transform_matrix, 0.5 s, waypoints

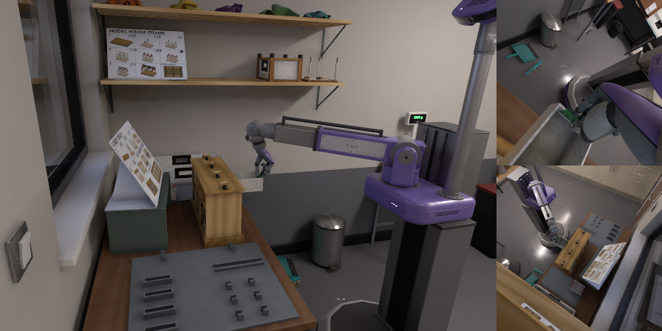R 542 -356 217, 35 13 -93, -93 -3 -36, 0, tips 14 39 122, 24 54 121, 5 54 123, -8 29 64, -17 31 57. Base. Camera 1027 1070 757, -27 -91 -31, -96 28 3
matrix: 0.070 -0.933 0.353 0.542 -0.992 -0.027 0.126 -0.356 -0.108 -0.359 -0.927 0.217; gripper: 0.000; thumb: 0.014 0.039 0.122; index: 0.024 0.054 0.121; middle: 0.005 0.054 0.123; ring: -0.008 0.029 0.064; little: -0.017 0.031 0.057
base: 0.000 0.000 0.000

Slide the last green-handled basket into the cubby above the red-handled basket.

matrix: 0.075 -0.929 0.363 0.590 -0.991 -0.030 0.128 -0.357 -0.108 -0.370 -0.923 0.214; thumb: 0.016 0.057 0.114; index: 0.022 0.046 0.118; middle: 0.005 0.045 0.119; ring: -0.008 0.029 0.063; little: -0.016 0.031 0.058
